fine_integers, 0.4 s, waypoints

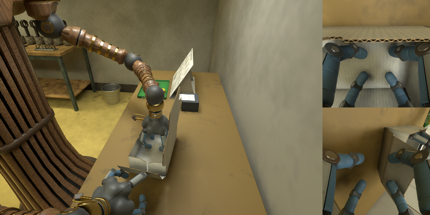R 653 -254 80, 14 77 -62, 62 42 66, 74, tips 0 -47 179, 47 0 179, 0 47 179, -46 0 179. L 671 36 18, 1 2 -100, -68 74 1, 67, tips 0 47 176, 39 1 175, 0 -39 175, -42 0 176. Base. Camera 831 -591 659, -18 82 -55, 98 21 -1
65317,-25435,7971,-9772,-25047,-12766,7448,0,-4716,17863,4670,-17,17905,12,4692,17877,-4623,-45,17884,67131,3633,1779,-11345,29141,268,6693,0,4729,17630,3932,109,17507,22,-3924,17536,-4182,48,17643,0,0,0

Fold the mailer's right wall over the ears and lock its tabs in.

65618,-20290,9972,-10087,-25436,-12113,7442,0,-4649,17855,4728,-17,17866,20,4698,17884,-4655,-100,17886,67292,3457,13,-11260,28995,-239,6934,0,4530,17730,4372,9,17710,27,-4331,17732,-4379,30,17743,0,-2,-2
